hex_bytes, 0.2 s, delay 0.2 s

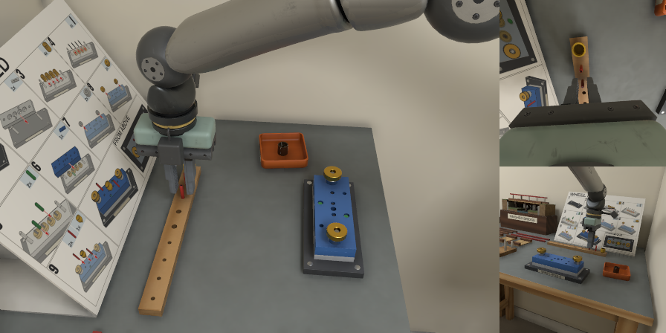R -108 493 541, 0 100 0, 100 0 -10, 16. Base. Camera 532, 0 64 77, 100 0 0

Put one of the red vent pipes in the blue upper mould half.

800800800800800800FFF800800800
